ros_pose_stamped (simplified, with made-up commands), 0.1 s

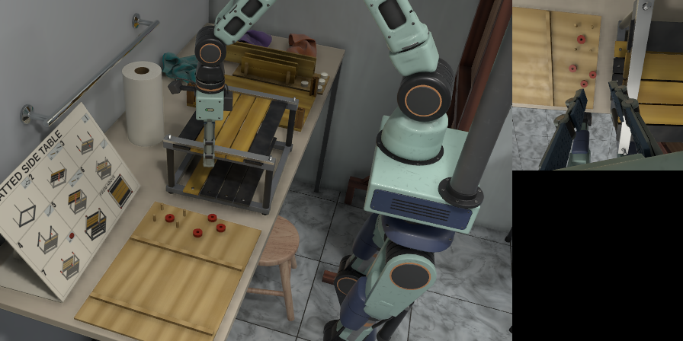R 482 59 215, 0 0 -100, 31 -95 0, 41. Camera 135 1094 1049, 17 -76 -63, -96 -27 7
pose: {position: {x: 0.4824, y: 0.0589, z: 0.2149}, orientation: {x: 0.987, y: 0.158, z: 0.000, w: 0.000}}
gripper: {position: 0.0412}

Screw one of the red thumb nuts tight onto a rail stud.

pose: {position: {x: 0.4829, y: 0.0894, z: 0.2009}, orientation: {x: 0.972, y: 0.235, z: 0.000, w: 0.000}}
